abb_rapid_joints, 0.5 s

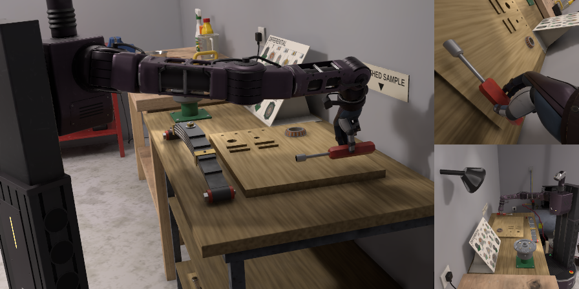R joints 75 64 -73 44 103 -76 -86, 504 -514 81, 1 -31 -95, 51 82 -26, 22, tips 19 22 104, 22 58 106, 5 57 107, -8 36 47, -18 35 42. Torso joints 645. Base. Camera -579 -1208 514, 64 70 -31, 72 -69 -7
MoveAbsJ [75.2,63.6,-73.2,44.4,103.2,-75.9,-85.6], vmax, fine, tool0;
g_MoveTo 22.2;
Set_thumb [18.7,22.3,104.4];
Set_index [21.6,57.6,106.4];
Set_middle [4.9,56.6,106.7];
Set_ring [-8.3,36.5,46.8];
Set_little [-18.5,35.3,42.5];
Set_torso [645.0];
Set_base [0.0,0.0,0.0];

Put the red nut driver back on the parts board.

MoveAbsJ [70.4,62.9,-72.3,43.3,104.8,-72.1,-87.7], vmax, fine, tool0;
g_MoveTo 7.1;
Set_thumb [17.2,33.3,101.4];
Set_index [21.2,51.6,104.9];
Set_middle [4.4,50.6,104.7];
Set_ring [-8.4,36.6,46.7];
Set_little [-18.2,35.4,42.4];
Set_base [0.0,-0.1,0.0];
